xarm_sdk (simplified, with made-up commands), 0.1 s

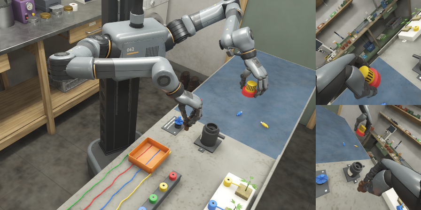R 572 -43 170, 3 6 -100, 50 86 7, 2, tips 16 36 124, 24 55 126, 6 55 124, -13 48 121. L 554 283 198, 0 0 -100, -97 -25 0, 50, tips 17 -13 123, 27 -81 125, 6 -79 125, -15 -72 121. Base. Camera 1234 -654 887, -65 46 -60, 51 86 10
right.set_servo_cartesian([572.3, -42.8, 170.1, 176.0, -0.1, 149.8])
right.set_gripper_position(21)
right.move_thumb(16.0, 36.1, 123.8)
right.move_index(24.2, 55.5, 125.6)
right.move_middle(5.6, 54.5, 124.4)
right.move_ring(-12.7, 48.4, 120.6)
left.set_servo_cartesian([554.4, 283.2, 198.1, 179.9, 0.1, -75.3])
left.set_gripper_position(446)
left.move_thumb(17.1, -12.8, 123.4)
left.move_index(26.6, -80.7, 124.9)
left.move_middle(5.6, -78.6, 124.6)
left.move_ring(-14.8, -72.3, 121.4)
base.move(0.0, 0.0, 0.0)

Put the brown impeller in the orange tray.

right.set_servo_cartesian([564.6, -95.9, 166.0, 176.3, -0.3, 149.9])
right.set_gripper_position(2)
right.move_thumb(19.9, 56.4, 116.4)
right.move_index(23.2, 40.7, 120.0)
right.move_middle(5.6, 48.5, 121.4)
right.move_ring(-13.2, 49.0, 120.5)
left.set_servo_cartesian([554.3, 283.7, 198.3, 179.9, 0.1, -75.3])
left.set_gripper_position(314)
left.move_thumb(20.7, -41.9, 117.3)
left.move_index(24.6, -61.7, 121.7)
left.move_middle(5.6, -68.2, 122.2)
left.move_ring(-15.1, -72.2, 121.4)
base.move(-0.1, 0.0, 0.0)
